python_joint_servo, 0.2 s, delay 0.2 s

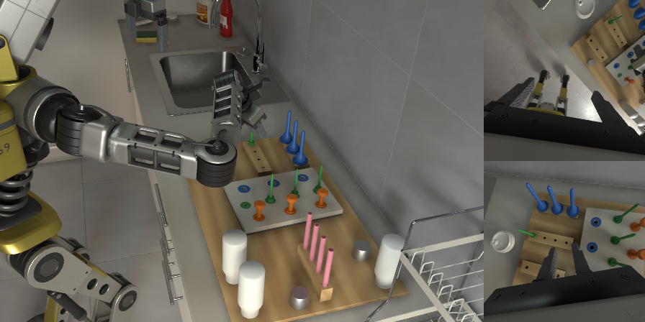R joints 74 65 -69 106 -119 78 51, 528 -335 173, 50 -9 -86, -18 -98 0, 29. L joints 134 0 -102 67 -46 98 -115, 401 -50 396, 0 0 -100, 0 -100 0, 110. Torso joints 384. Base. Camera -454 -1072 949, 63 51 -58, 64 -77 2
right.servo_j([1.284, 1.130, -1.207, 1.848, -2.069, 1.354, 0.885])
right.gripper.move(0.029)
left.servo_j([2.331, -0.004, -1.778, 1.161, -0.798, 1.707, -2.004])
left.gripper.move(0.110)
torso.move(0.384)
base.move(0.000, 0.000, 0.000)

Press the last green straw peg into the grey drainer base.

right.servo_j([1.328, 0.820, -1.228, 1.593, -2.120, 1.357, 0.813])
